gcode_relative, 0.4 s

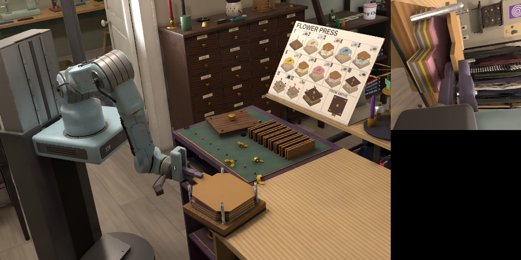R 592 -162 77, 98 -14 -10, 9 -4 99, 4. Base. Camera 1143 -1207 788, -42 80 -42, 90 42 -10

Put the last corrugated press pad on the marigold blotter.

G91 G1 X0.0 Y0.0 Z-1.4 A0.0 B0.0 C0.0 S19.0
